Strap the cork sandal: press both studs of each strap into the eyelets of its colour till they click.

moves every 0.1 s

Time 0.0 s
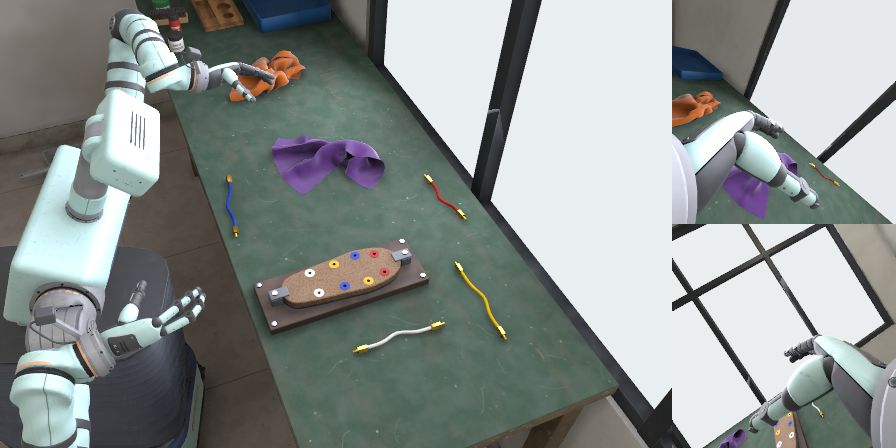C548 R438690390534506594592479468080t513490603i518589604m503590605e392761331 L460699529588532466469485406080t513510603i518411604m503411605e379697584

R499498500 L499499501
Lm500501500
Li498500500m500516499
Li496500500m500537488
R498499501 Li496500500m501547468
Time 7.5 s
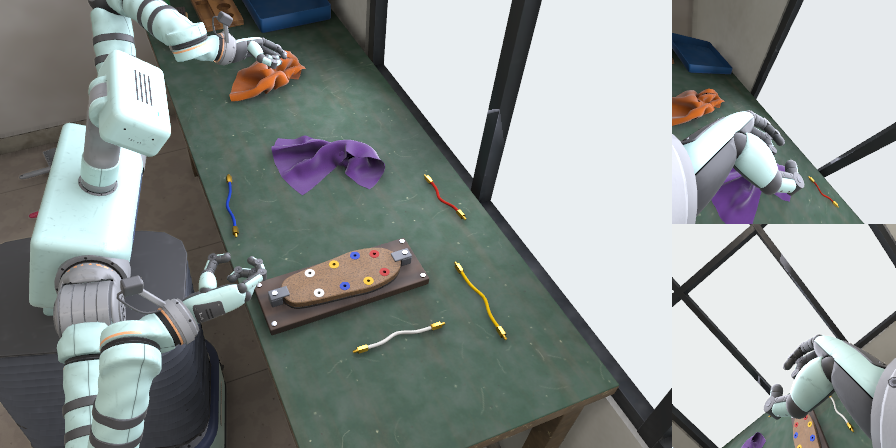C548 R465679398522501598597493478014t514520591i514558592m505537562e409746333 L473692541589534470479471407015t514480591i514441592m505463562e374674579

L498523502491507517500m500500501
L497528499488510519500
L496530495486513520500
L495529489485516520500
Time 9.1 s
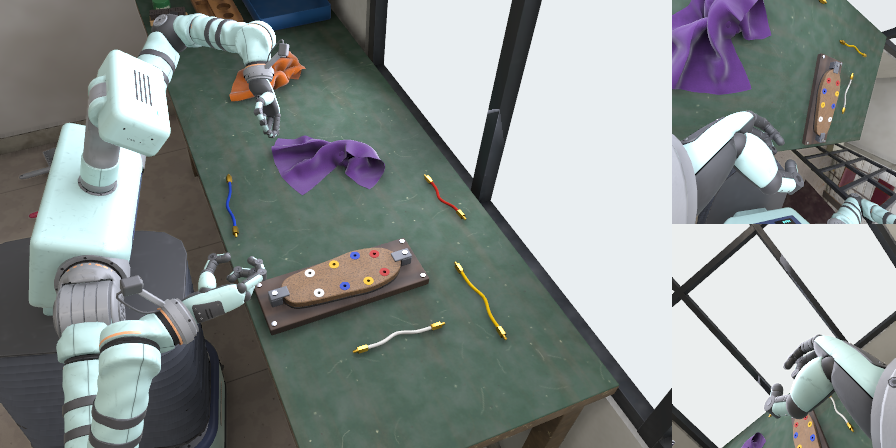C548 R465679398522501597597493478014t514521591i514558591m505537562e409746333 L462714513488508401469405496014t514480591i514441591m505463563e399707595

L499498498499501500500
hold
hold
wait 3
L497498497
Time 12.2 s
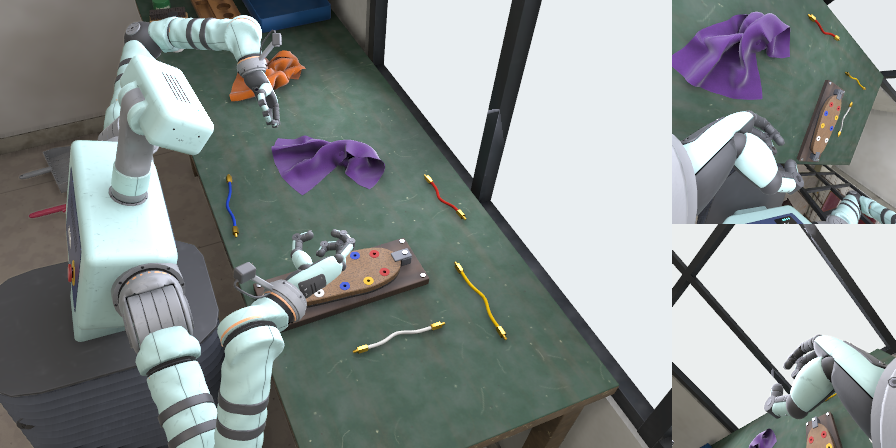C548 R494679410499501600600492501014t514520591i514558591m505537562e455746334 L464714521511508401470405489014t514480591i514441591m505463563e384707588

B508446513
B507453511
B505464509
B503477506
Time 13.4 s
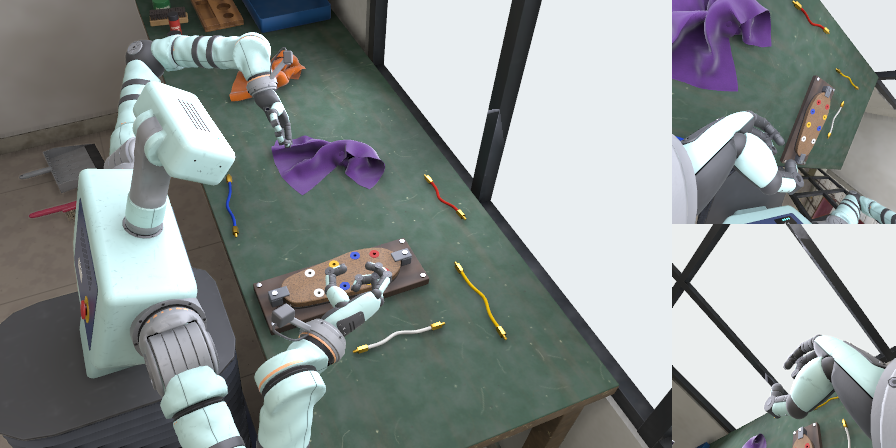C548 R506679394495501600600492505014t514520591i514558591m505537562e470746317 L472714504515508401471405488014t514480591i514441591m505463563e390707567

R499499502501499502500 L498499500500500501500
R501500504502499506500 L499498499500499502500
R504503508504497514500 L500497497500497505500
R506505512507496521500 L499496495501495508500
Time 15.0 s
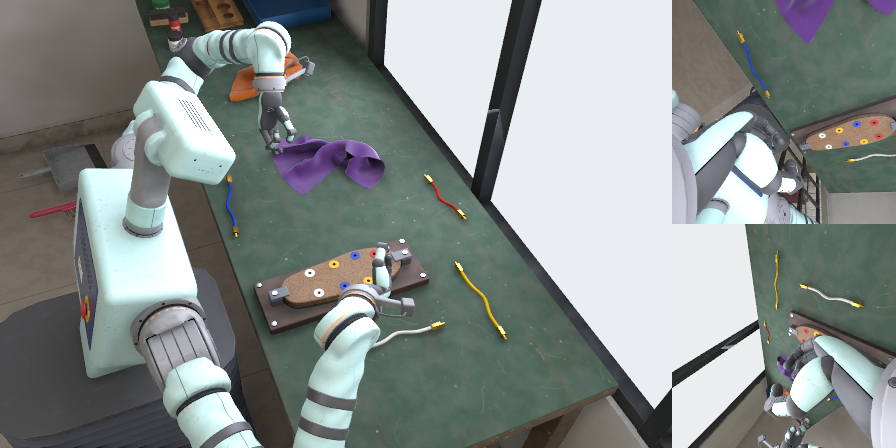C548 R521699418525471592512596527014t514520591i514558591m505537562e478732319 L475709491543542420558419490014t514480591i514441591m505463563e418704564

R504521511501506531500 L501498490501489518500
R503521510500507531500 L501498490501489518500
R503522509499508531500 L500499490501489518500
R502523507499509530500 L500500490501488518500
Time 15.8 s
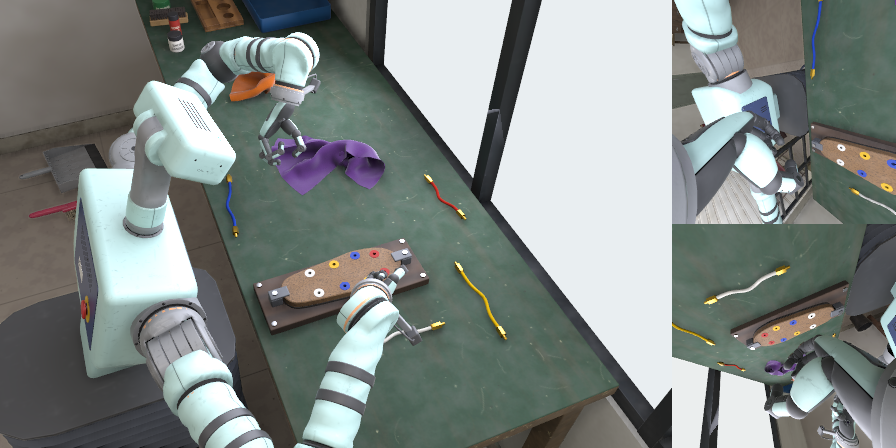C548 R525720424559511580442574533014t514520591i514558591m505537562e481718320 L476710483538566436591459512014t514480591i514441591m505463563e434702557

R497523500496513529500 L501503490501489518500
R497523499495514528500e507489507 L501503490501489518500
R495523498494515528500e508493507 L501503490501489517500
R494522497494516527500e509499507 L500503491501490515500
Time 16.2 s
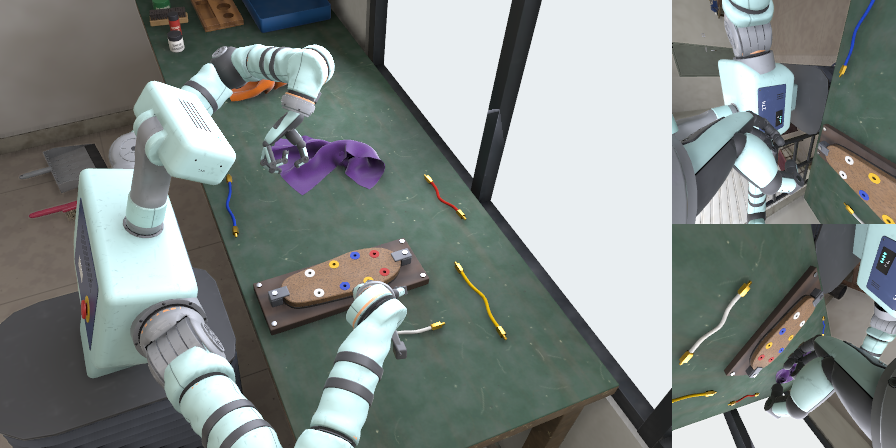C548 R524734423563547562422543546014t514520591i514558591m505537562e483712322 L477713478527578444595488529014t514480591i514441591m505463563e440703553

R494521496494517527500e510504507 L500502493501492513500
R493520496494517526500 L500501495501494510500
R493520495493518525500 L499500497500496506500
R492519494493518525500
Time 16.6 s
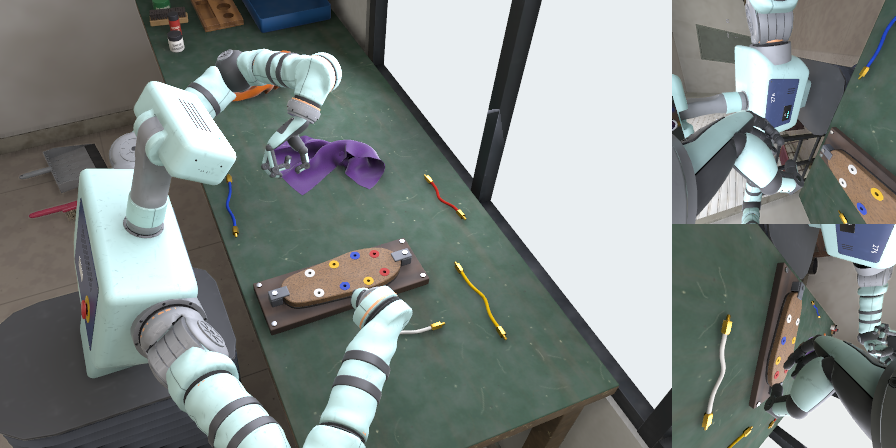C548 R521745420552575540426517564014t514520591i514558591m505537562e486713324 L477714476521582447593500537014t514480591i514441591m505463563e443704552

R492518493493519525500 L498499500
R492517492492520524500 L498499500500500500500
R492515492491520523500 L499499500
R492515492491520522500
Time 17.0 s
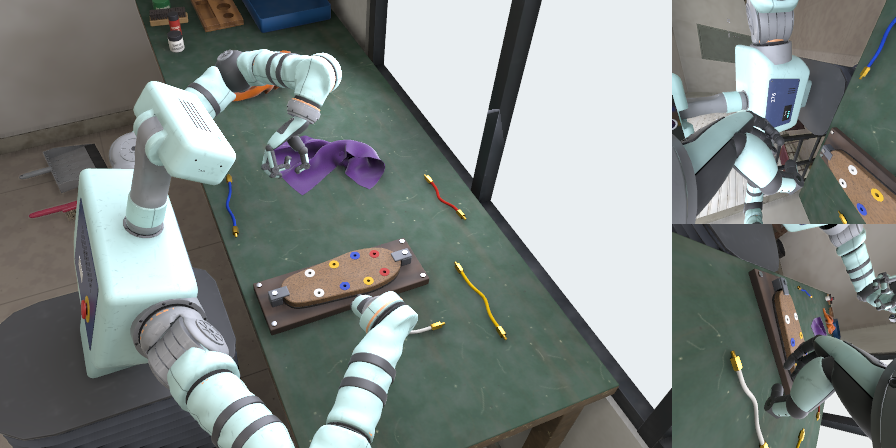C548 R517753416530594517445502583014t514520591i514558591m505537562e487715326 L477714476521582447593500537014t514480591i514441591m505463563e443704552

R492513493492520520500
R493510493492518518500
R495506495494512512500
R497503497497506506500
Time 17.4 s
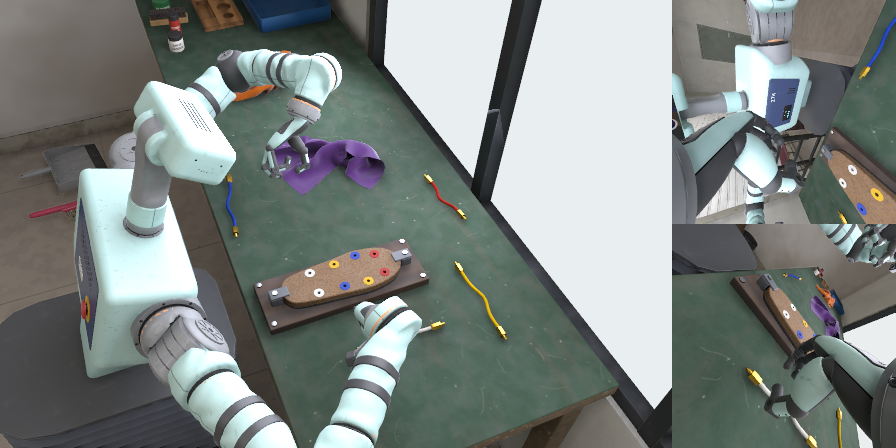C548 R515758414510599503464500593014t514520591i514558591m505537562e488716326 L477714476521582447593500537014t514480591i514441591m505463563e443704552

hold
R498499500500501501500
hold
hold
R499498500
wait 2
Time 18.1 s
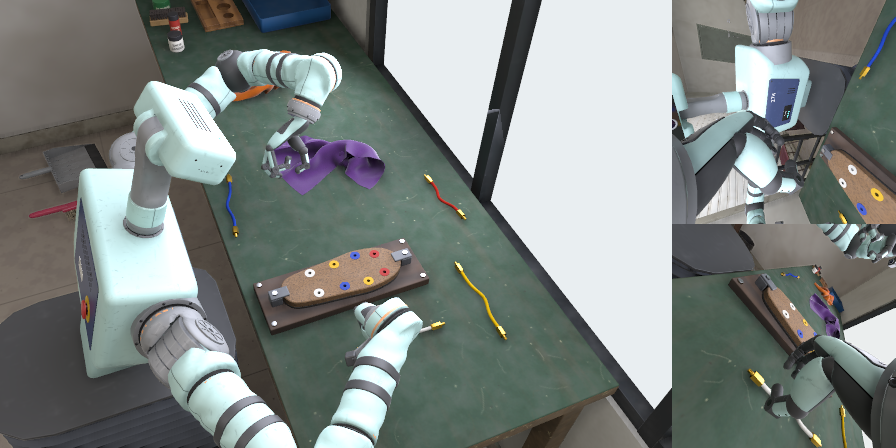C548 R514758413508600503466500594014t514520591i514558591m505537562e488716326 L477714476521582447593500537014t514480591i514441591m505463563e443704552

hold
hold
R498497500 L498499501
hold
L498499501
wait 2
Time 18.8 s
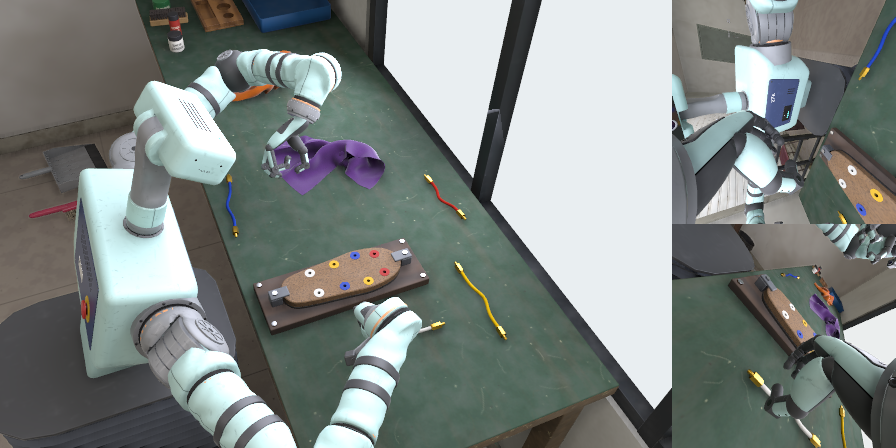C548 R514758413508600503466500594014t514520591i514558591m505537562e488716326 L477714477521582447593500537014t514480591i514441591m505463563e442704552

R498500500
R497504500
R497511500
R497517500
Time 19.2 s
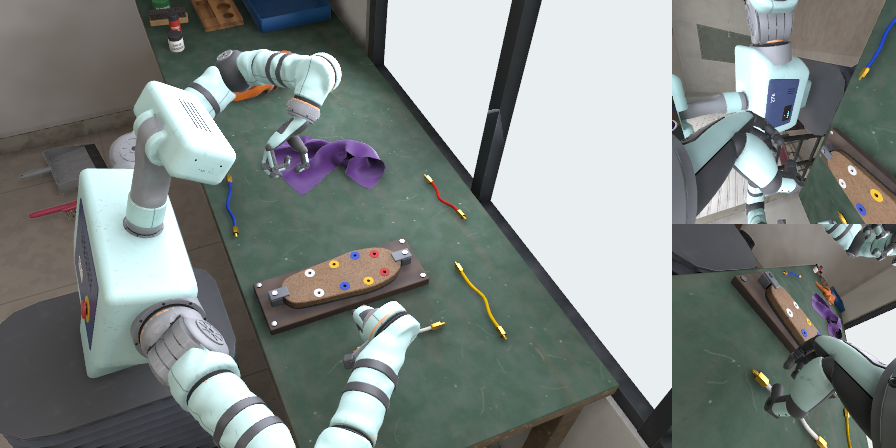C548 R514762413508600503466500594014t514520591i514558591m505537562e488717326 L477714477521582447593500537014t514480591i514441591m505463563e442704552

R497519501500501499500
R497519501
R497515501
R498510500
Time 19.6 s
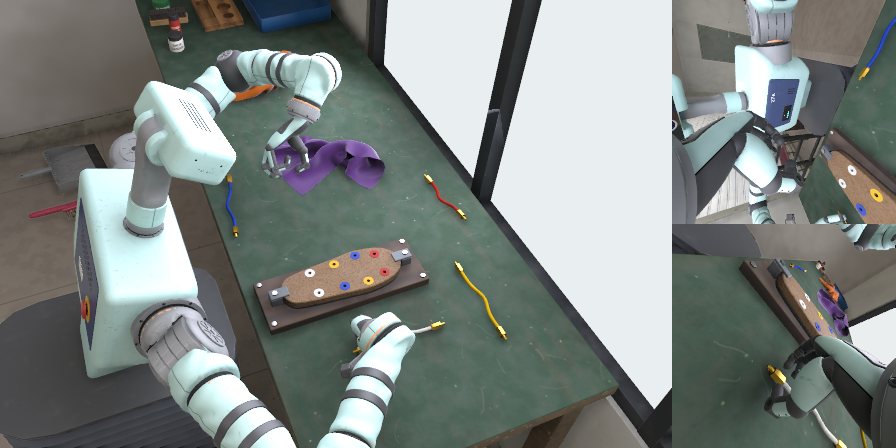C548 R513769414509600503467500594014t514520591i514558591m505537562e488720326 L477714477521582447593500537014t514480591i514441591m505463563e442704552

R499505500
R500502500
hold
hold
Rt500503500i500497500
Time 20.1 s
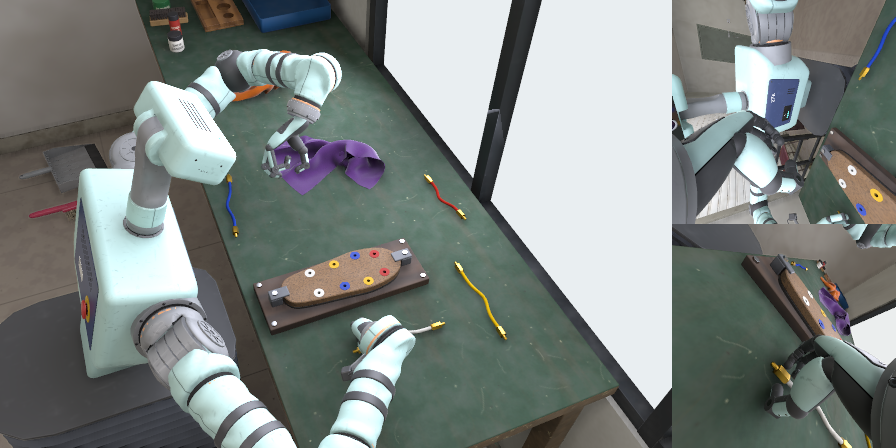C548 R513772414509600503467500594014t514520591i514558591m505537562e489721326 L477714477521582447593500537014t514480591i514441591m505463563e442704552

Rt501505500i501495500
hold
Ri500495500
Ri500495500
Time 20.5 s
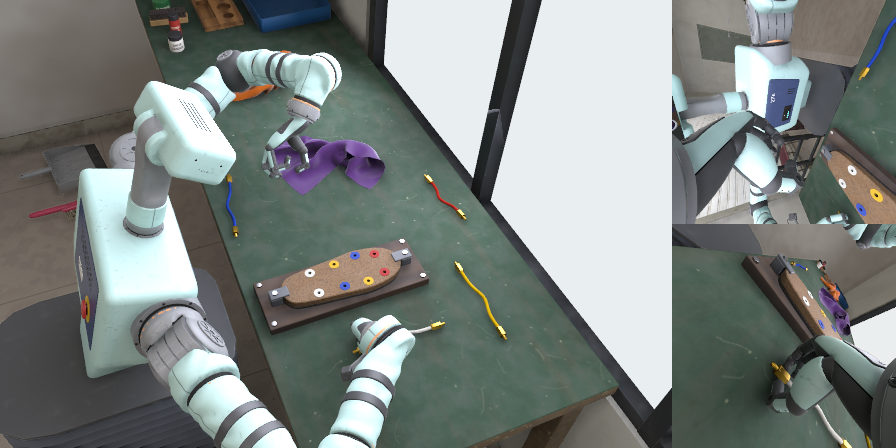C548 R513771414509600503467500594007t515525591i515553592m505537562e489721326 L477714477521582447593500537014t514480591i514441591m505463563e442704552

Rt500501500i500495500
Rt500502500i501495500
Rt500503500i500499500
Rt500501499i500498499
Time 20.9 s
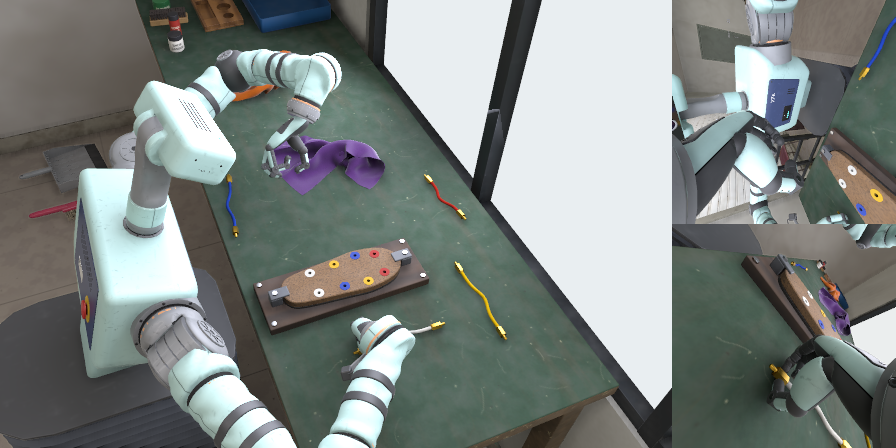C548 R513771414509600503467500594004t515526591i515550592m505537562e489721326 L477714477521582447593500537014t514480591i514441591m505463563e442704552

Rt500505497i501494496m500500498
Rt501509495i502490494m501500497
Rt501510495i502490494
Ri502490495m500500497
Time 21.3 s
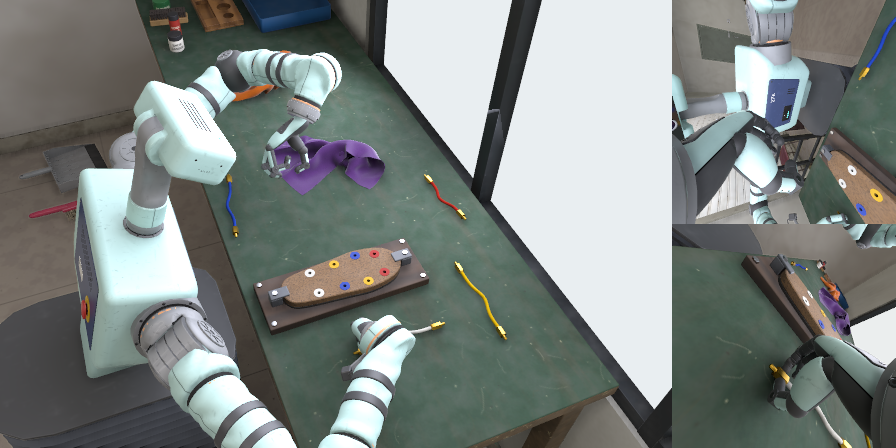C548 R513771414509600503467500594002t515527590i515549591m506537559e489721326 L477714477521582447593500537014t514480591i514441591m505463563e442704552

Rt501510496
Rm500500497
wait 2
R498498500m500500498
R498497500
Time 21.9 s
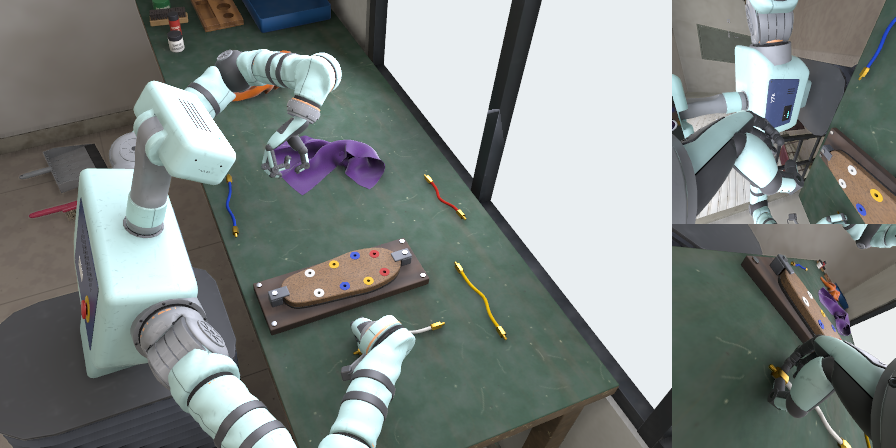C548 R513771414509600503467500594002t515528590i516548591m506537555e489721326 L477714477521582447593500537014t514480591i514441591m505463563e442704552

R499494500
R499490500t501510495m500501498
R499485500
R498480500500499500500
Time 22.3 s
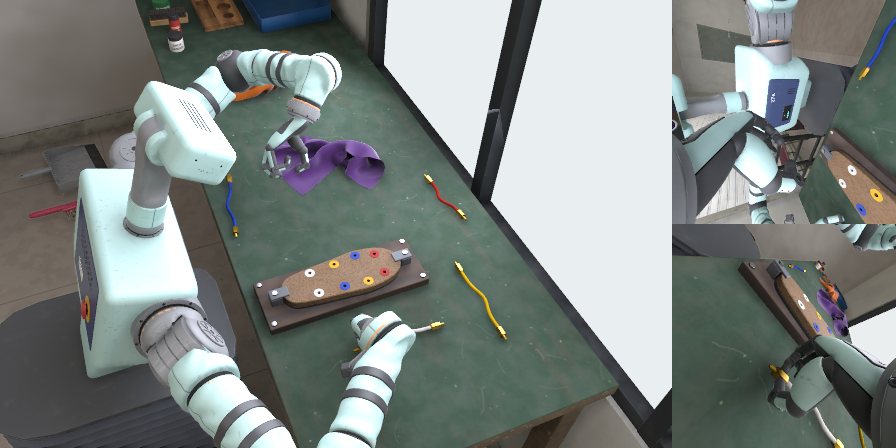C548 R513769414509600503467500594002t515528590i516548591m505537553e488719326 L477714477521582447593500537014t514480591i514441591m505463563e442704552

R498473501500498500500
R497468502500496500500
R496465503501493500500
R494462504501489500500
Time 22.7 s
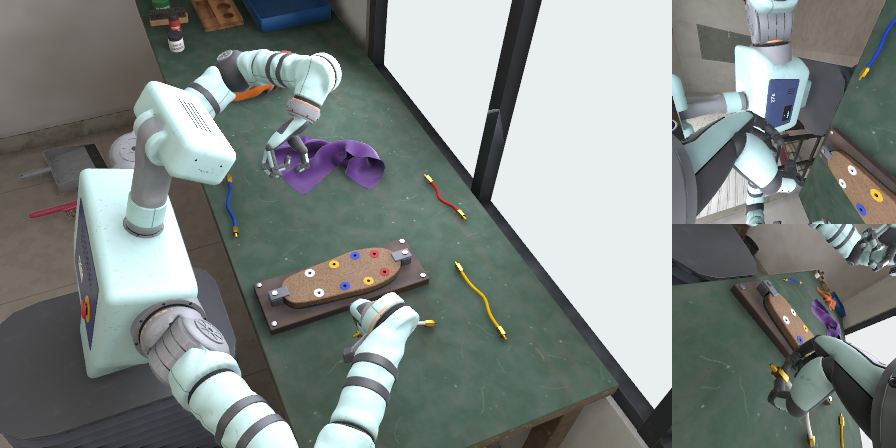C548 R512755415509600504461500592003t515528590i516548591m505538553e489716327 L477714477521582447593500537014t514480591i514441591m505463563e442704552

R493462505501485500500
R492464507501482500500
R490466508501479499500
R489469509501476499500
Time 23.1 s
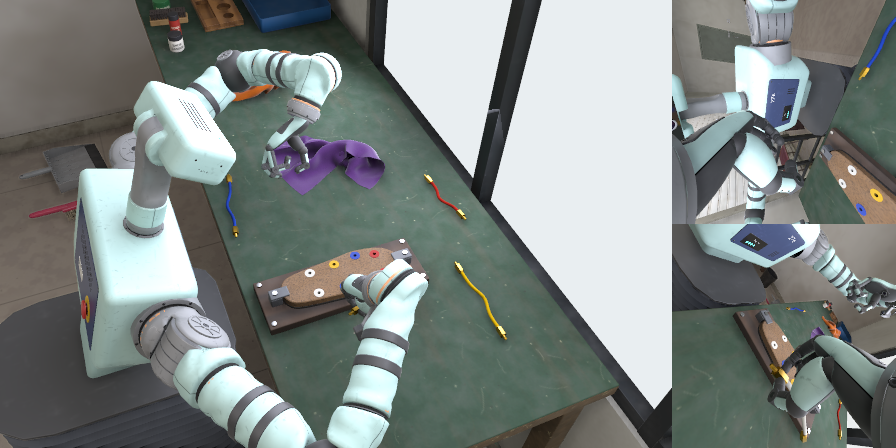C548 R509739417508599507438499578003t515528590i516548591m505538553e496715333 L477714477521582447593500537014t514480591i514441591m505463563e442704552

R489472510501474500500
R488475510501474500500
R488478510502474499500
R488481510502473499500
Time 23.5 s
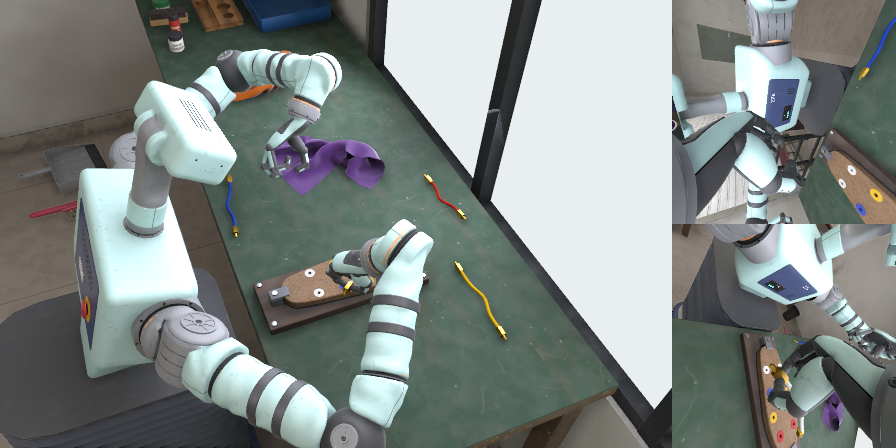C548 R505729422505599512412498548003t515528590i516548591m505538553e505714345 L477714477521582447593500537014t514480591i514441591m505463563e442704552

R488483510501473499500
R488485510501473500500
R488487510502473500500
R488489509502474499500
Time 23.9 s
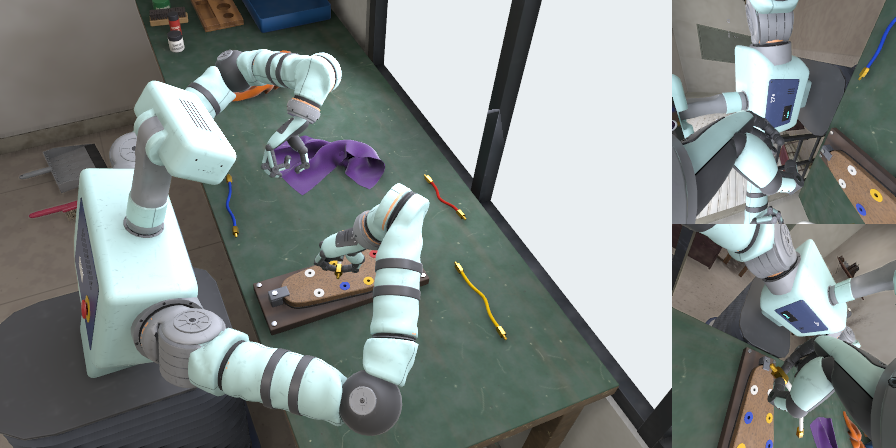C548 R500723426500599515401498513003t515528590i516548591m505538553e511710358 L477714477521582447593500537014t514480591i514441591m505463563e442704552

R489491508501477499500
R490493508501479499500
R492495507501482499500
R493496505501486500500
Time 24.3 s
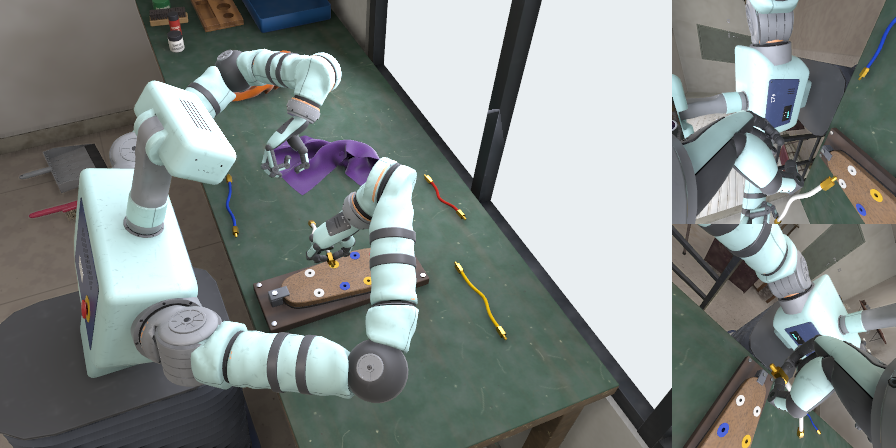C548 R496720430496599516403500475003t515528590i516548591m505538553e513705367 L477714477521582447593500537014t514480591i514441591m505463563e442704552

R494496503501490500500
R496497502501493500500
R497498501501496500500
R498499500500498500500
